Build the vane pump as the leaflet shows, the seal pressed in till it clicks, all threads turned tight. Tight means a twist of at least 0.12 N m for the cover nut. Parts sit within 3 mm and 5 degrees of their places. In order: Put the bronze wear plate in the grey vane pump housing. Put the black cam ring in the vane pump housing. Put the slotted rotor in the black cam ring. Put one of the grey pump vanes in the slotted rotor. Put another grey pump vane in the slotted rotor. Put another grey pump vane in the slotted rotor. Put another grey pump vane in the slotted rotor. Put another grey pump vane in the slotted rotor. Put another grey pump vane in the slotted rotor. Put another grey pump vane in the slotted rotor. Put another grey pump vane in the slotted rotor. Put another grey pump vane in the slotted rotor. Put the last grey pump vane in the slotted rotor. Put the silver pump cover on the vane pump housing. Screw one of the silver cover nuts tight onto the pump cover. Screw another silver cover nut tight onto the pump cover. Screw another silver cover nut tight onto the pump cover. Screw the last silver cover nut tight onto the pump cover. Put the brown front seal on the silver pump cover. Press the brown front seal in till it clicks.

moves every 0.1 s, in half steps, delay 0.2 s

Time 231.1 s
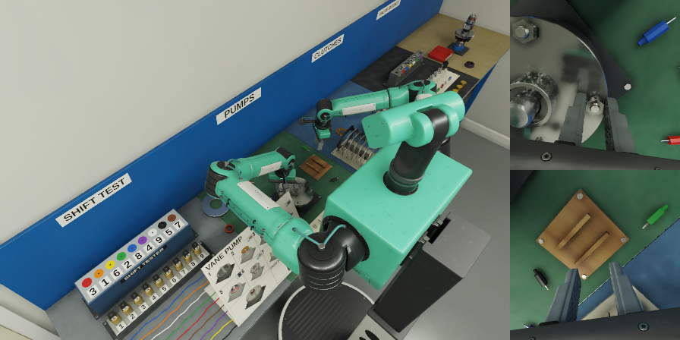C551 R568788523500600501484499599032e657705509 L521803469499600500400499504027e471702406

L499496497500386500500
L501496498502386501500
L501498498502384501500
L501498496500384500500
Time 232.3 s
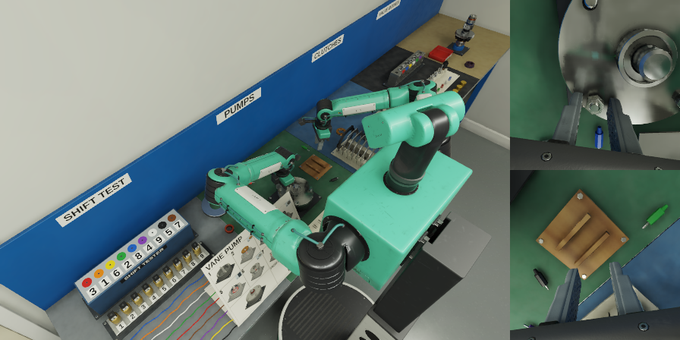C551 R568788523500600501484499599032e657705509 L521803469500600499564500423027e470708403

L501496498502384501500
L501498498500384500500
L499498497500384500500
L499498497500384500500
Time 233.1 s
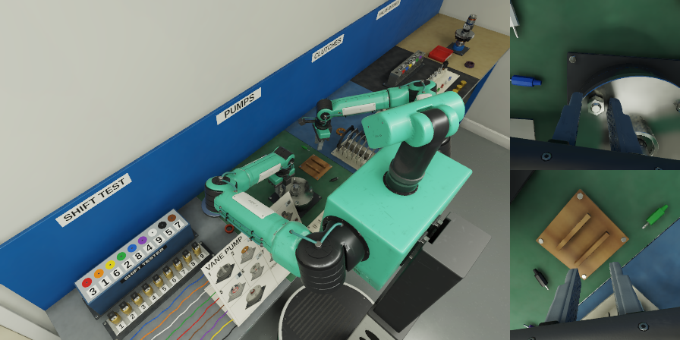C551 R568788523500600501484499599032e657706509 L521803469499600500570501572027e469714400

L501498498502384501500
L501498498502392501500
L499498497500430500500
L500498496500472500500
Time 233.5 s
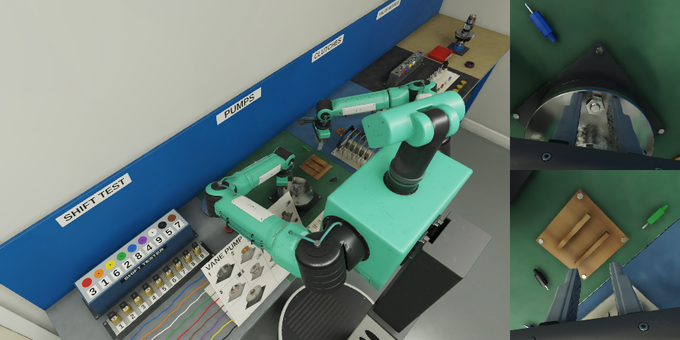C551 R568788523500600501484499599032e657705509 L521803469499600500494500600027e470718398

hold
hold
L501500498500518500473
L501500498500538500500
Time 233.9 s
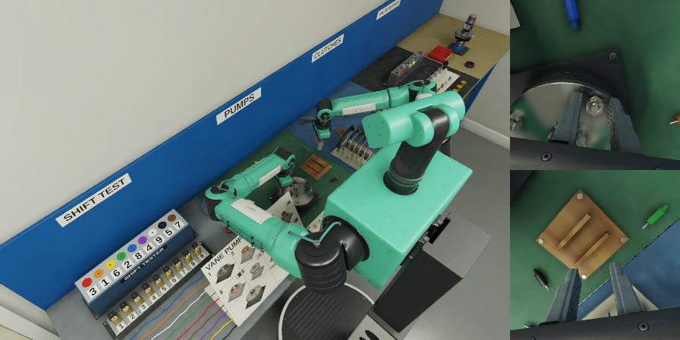C551 R568788523500600501484499599032e657705509 L521803469499600500463500593027e470720397

L501500498500570500500e502482512
L500500496500598500500
L500500496500614500500
L500500496500616500500
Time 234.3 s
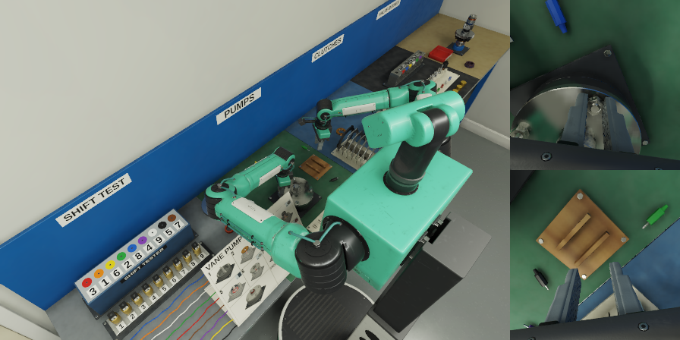C551 R568788523500600501484499599032e657705509 L521803469499600500489500599017e470719398

L500500496498616499500
L500500496497616501500
L500500496500616500500
L500500496500616500500
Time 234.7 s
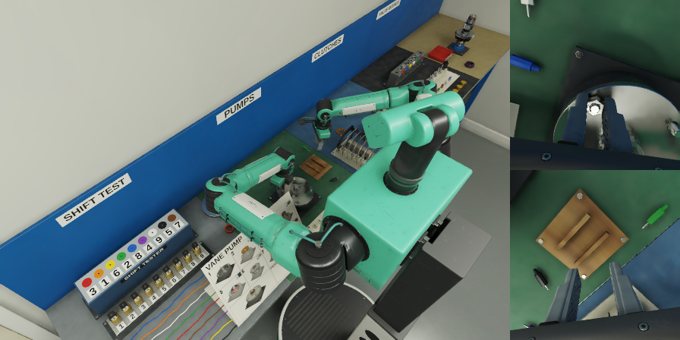C551 R568788523500600501484499599032e657706509 L521803469500600500566500576016e470714400

L500500496500616500500
L500498496500616500500
L500498496499616502500
L498498495499616502500
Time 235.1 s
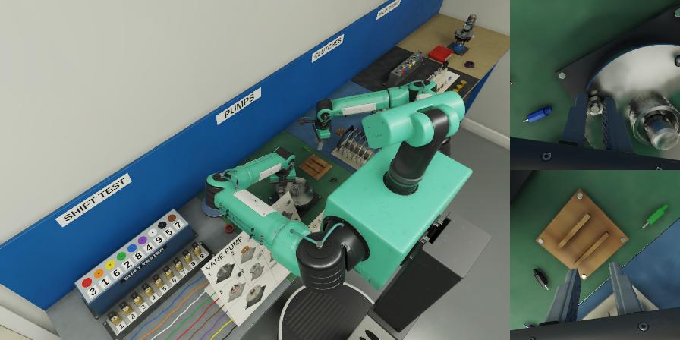C551 R568788523500600501484499599032e657706509 L521803469500600500600500502016e470711402

L498498495498616499500
L498498495497616501500e508484512
L498498495499616502500
L498498495500616500500
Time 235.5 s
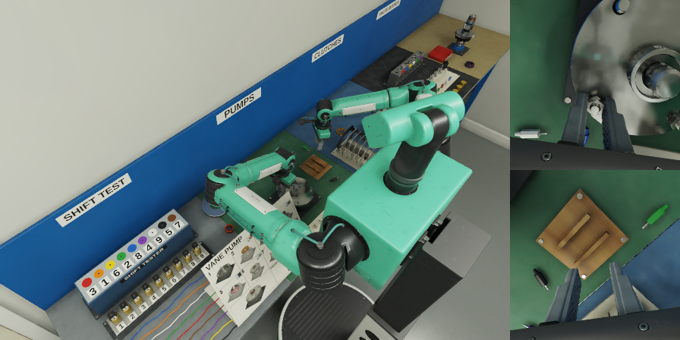C551 R568788523500600501484499599032e657706509 L521803469500600500569500427016e470708403

L498498495498616499500
L498498495499616502500
L498498495499616502500
L498498495497616501500
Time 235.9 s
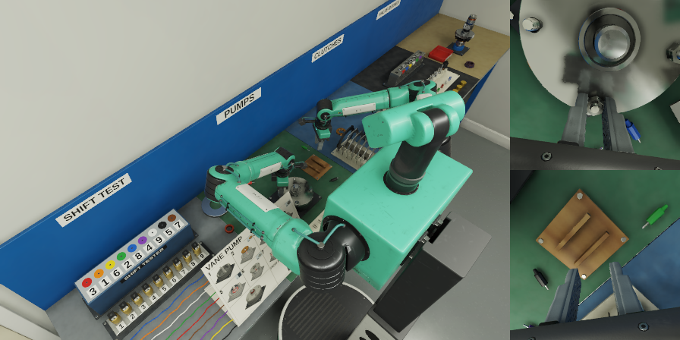C551 R568788523500600501484499599032e657705509 L521803469500600500492500400016e471705404

L498498495497616501500
L498498495500618500500
L498498495500618500500
L498498495497608501500
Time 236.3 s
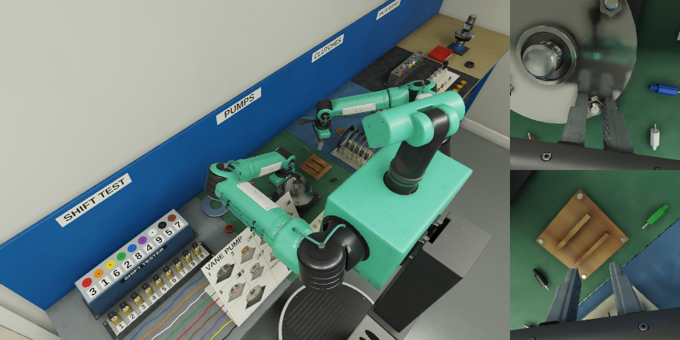C551 R568788523500600501484499599032e657705509 L521803469499600500421500439016e471703405

L500498496499568502500
L500498496499528502500
hold
hold
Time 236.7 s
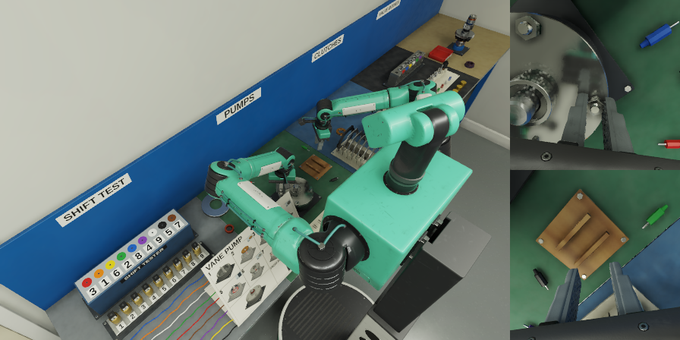C551 R568788523500600501484499599032e657705509 L521803469500600500400500506016e471702406

L500498496500482500511
L500498496500460500500
L499498497499428502500e507504505
L499498497499402502500
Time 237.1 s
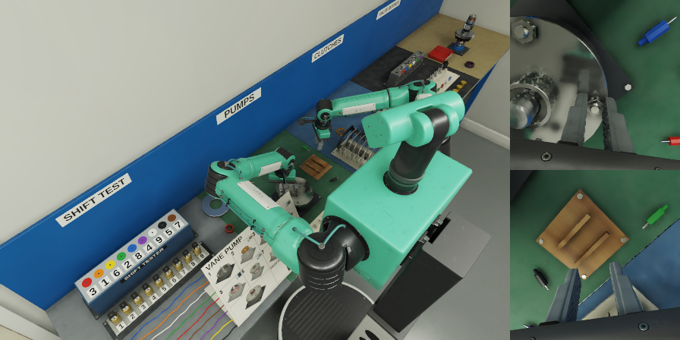C551 R568788523500600501484499599032e657705509 L521803469500600500400500504026e471702406

L501498498502388501500
L501498498502384501500
L499496497502384501500
L499498497502384501500e501508498
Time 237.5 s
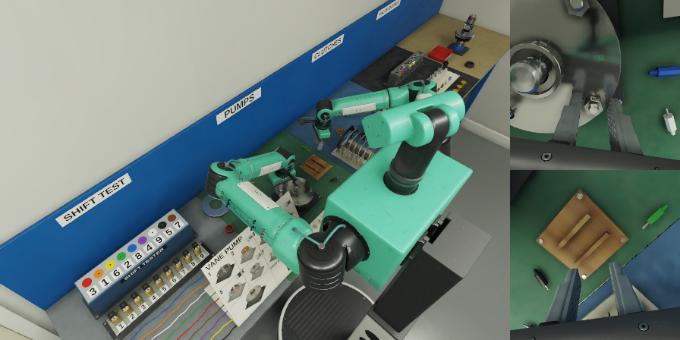C551 R568788523500600501484499599032e657705509 L521803469499600499417499444027e471703405

L500498496502384501500
L501498498501384498500
L501498498501384498500
L501498498502384501500
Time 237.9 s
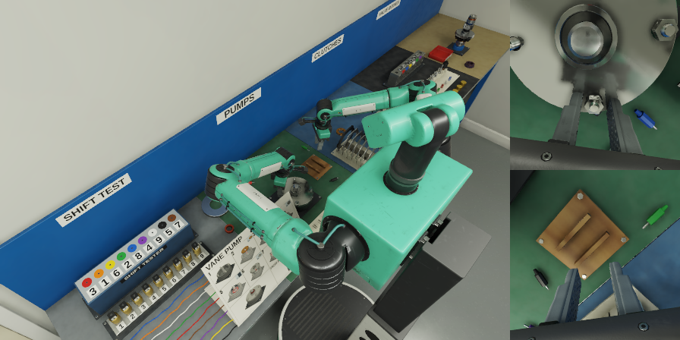C551 R568787523500600501484499599032e657705509 L521803469499600500486499401027e471705405

L500498496502384501500e499506497
L500498496502384501500
L499498497500384500500
L501498498500384500500
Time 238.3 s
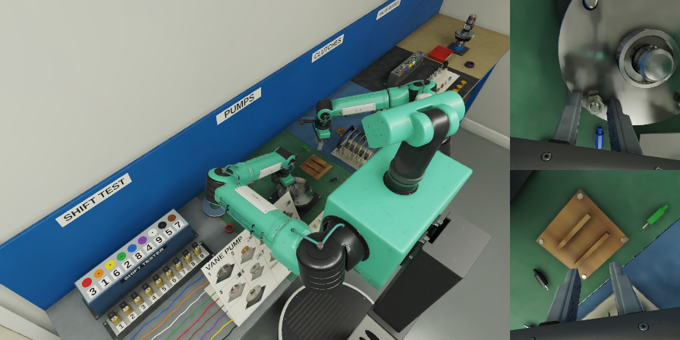C551 R568788523500600501484499599032e657705509 L521803469499600500564500423027e470707403

L501498498502384501500
L501498498502384501500
L500498496500384500500
L500498496500384500500
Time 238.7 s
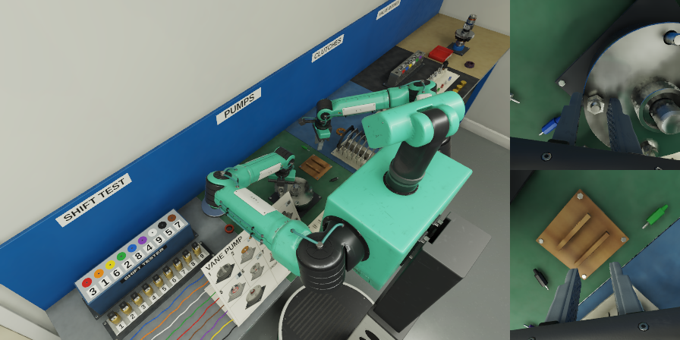C551 R568788523500600501484499599032e657705509 L521803469499600500600501496027e470710402

L501498498502384501500
L501498498502384501500e503516497
L501498496500384500500
L499498497500384500500
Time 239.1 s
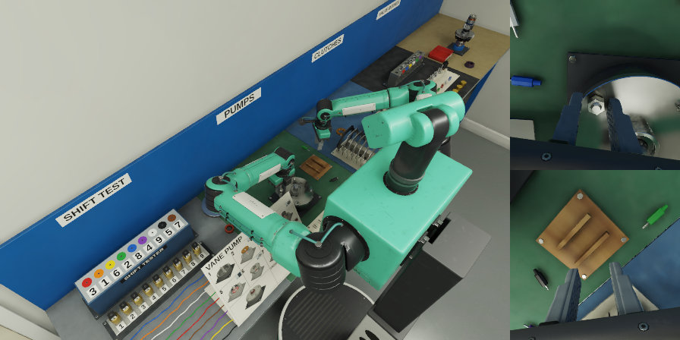C551 R568788523500600501484499599032e657705509 L521803469499600500570501572027e470714400

L499500497500384500500
L499500497502392501500
L499498497502430501500
L501498496500472500500
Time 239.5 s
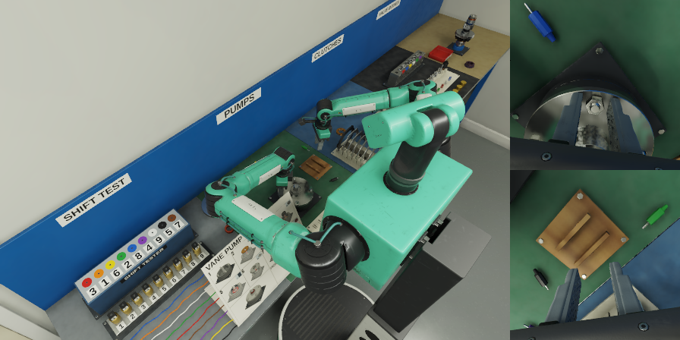C551 R568788523500600501484499599032e657705509 L521803469500600499494501600027e470718398

hold
hold
L499498497500518500473
L499500497500538500500e503488510
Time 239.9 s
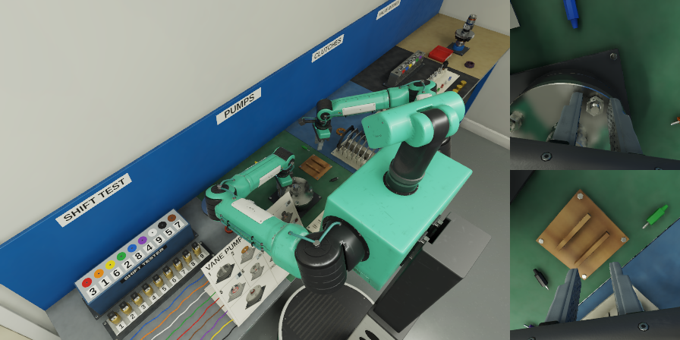C551 R568788523500600501484499599032e657705509 L521803469499600500463500593027e470720397

L501500498500570500500
L501500496500598500500
L501500496500612500500
L501500496500616500500
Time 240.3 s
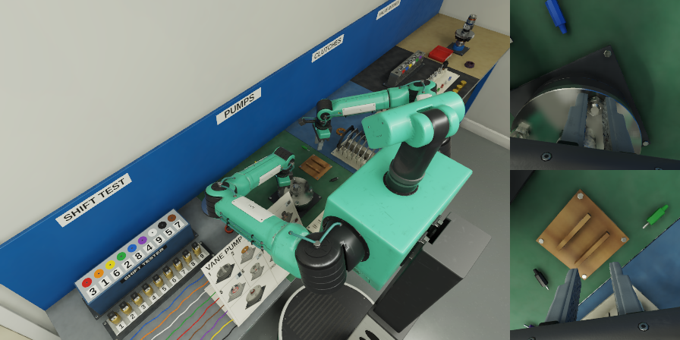C551 R568788523500600501484499599032e657706509 L521803469499600499489500599017e470718399

L500500496500616500500
L500500496498616499500
L500500494498616499500
L500500494500616500500
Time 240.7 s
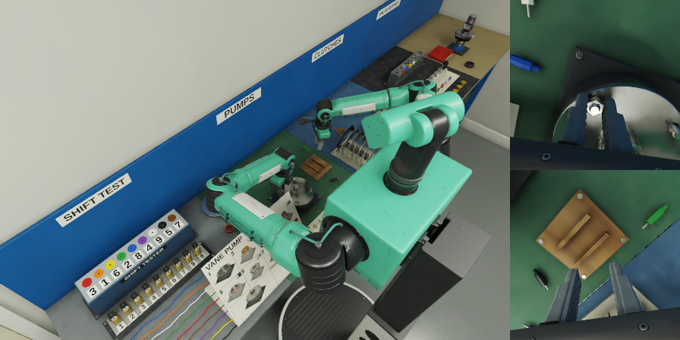C551 R568788523500600501484499599032e657706509 L521803469499600500565501576016e470714400

L500500494500618500500
L500500494498616499500
L499500493498616499500e506482511
L499500493498616499500
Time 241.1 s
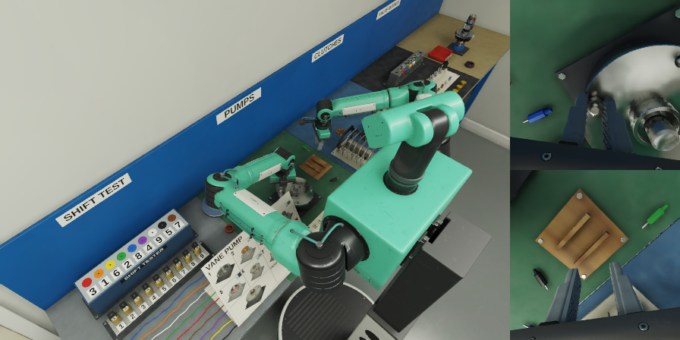C551 R568788523500600501484499599032e657706509 L521803469499600500600501502016e470711402

L498500495497616501500
L498498495499616502500
L498498495500616500500
L498498495498616499500
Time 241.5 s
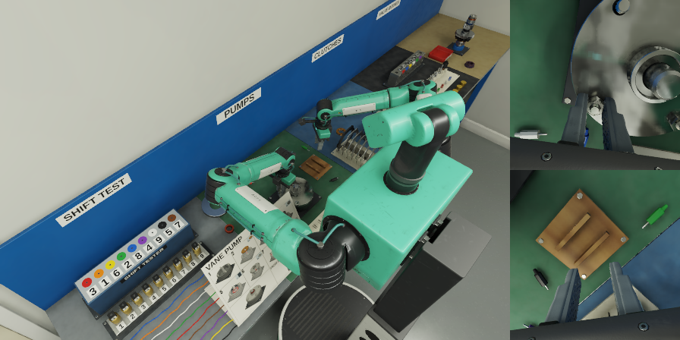C551 R568788523500600501484499599032e657705509 L521803469499600500569500427016e471707404

L498498495497616501500
L498498495499616502500
L498498495499616502500
L497498497500616500500
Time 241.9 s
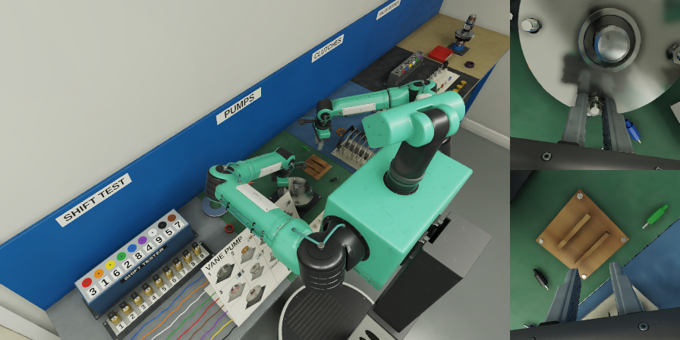C551 R568788523500600501484499599032e657705509 L521803469500600500492500400016e471705404

L497498497498616499500
L497498497497616501500
L497498497499616502500
L497498497500608500500
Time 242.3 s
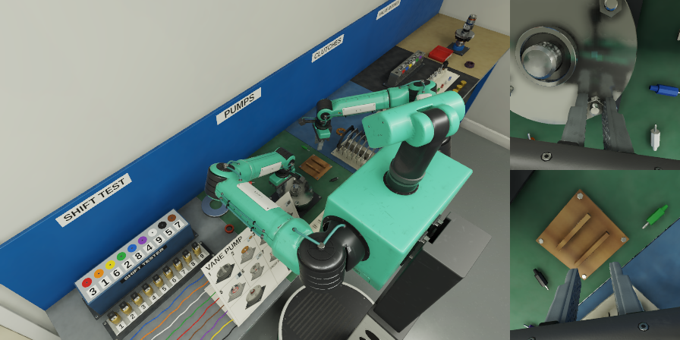C551 R568787523500600501484499599032e657705509 L521803469500600500421500439016e471704405

L499498497500570500500
L499498497500528500500
hold
hold
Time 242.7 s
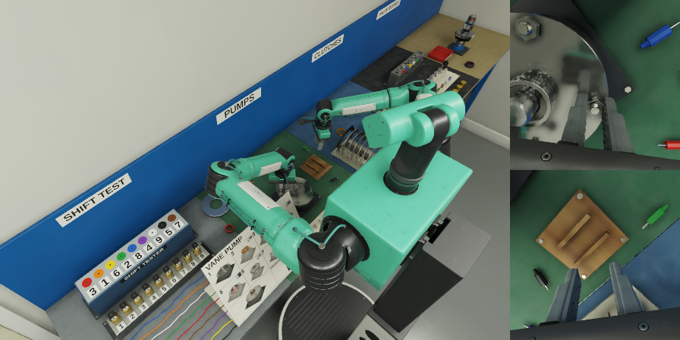C551 R568788523500600501484499599032e657705509 L521803469500600500400500505016e472702406

L499498497500484500511
L499498497500462500500
L499498497500430500500e505502504
L501498496502402501500
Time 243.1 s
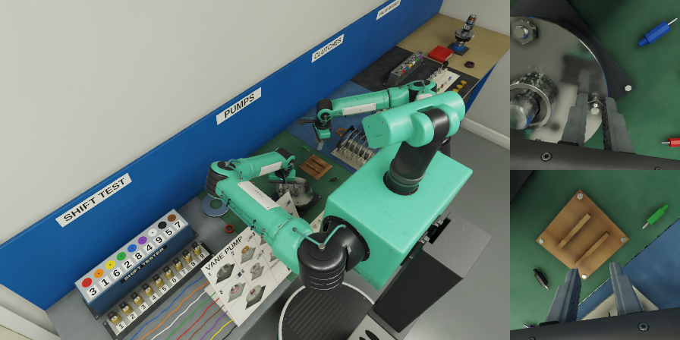C551 R568788523500600501484499599032e657705509 L521803469500600500400500504020e472703406

L501498496501386503500
L501498496500384500500
L499498497500384500500
L499498497502384501500
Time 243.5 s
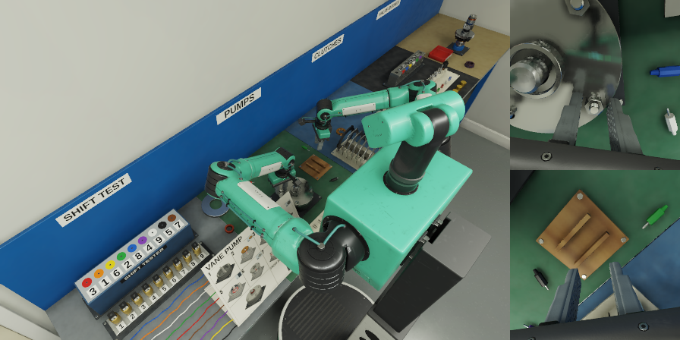C551 R568788523500600501484499599032e657705509 L521803469499600500417499444027e472703406

L500498496502384501500
L501498496502384501500e501508498
L501498498502384501500
L501498498502384501500
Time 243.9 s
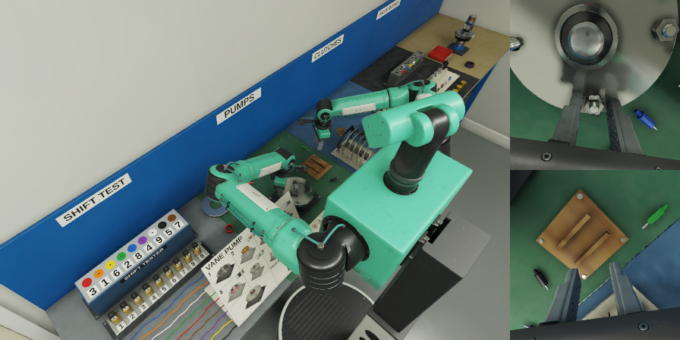C551 R568788523500600501484499599032e657705509 L520803469499600500486499401027e471705404

L501498498501384498500
L499498497503384499500
L499498497502384501500
L500498496500384500500e501510498
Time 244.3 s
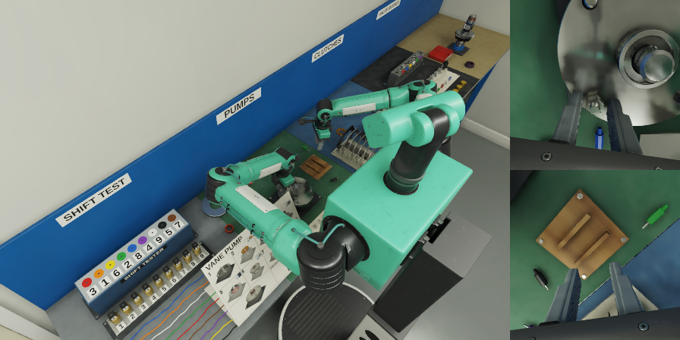C551 R568788523500600501484499599032e657705509 L521803469499600499564500423027e471707403

L501498496500384500500
L501498498502384501500
L501498498502384501500
L499498497500384500500
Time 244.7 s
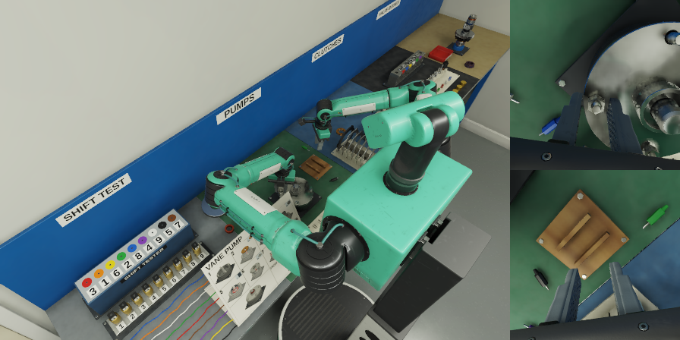C551 R568788523500600501484499599032e657706509 L521803469500600499600500496027e470710402

L500498496500384500500
L499498497500384500500
L501498498502384501500e503516497
L501498498502384501500
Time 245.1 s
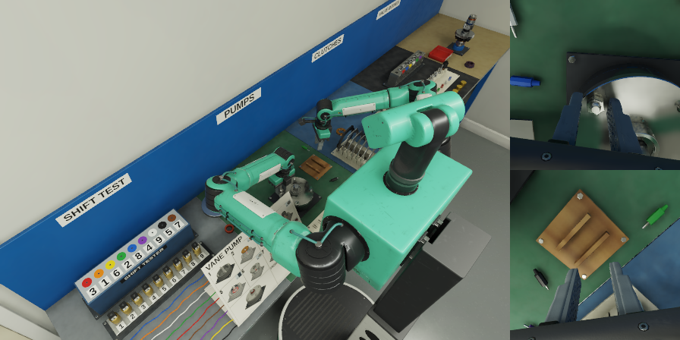C551 R568788523500600501484499599032e657705509 L520803469499600499570501572027e470714400

L501498498500384500500
L500498496500390500500
L500500496500430500500
L500498496500474500500
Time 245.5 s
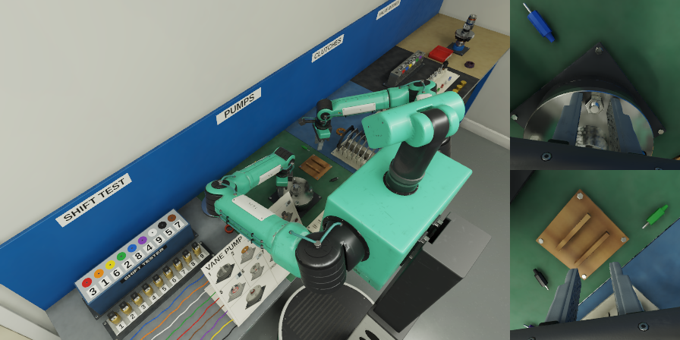C551 R568788523500600501484499599032e657706509 L521803469500600500494500600027e470717399

L501498498500496500500
L501498498
L501498498500500500473
hold
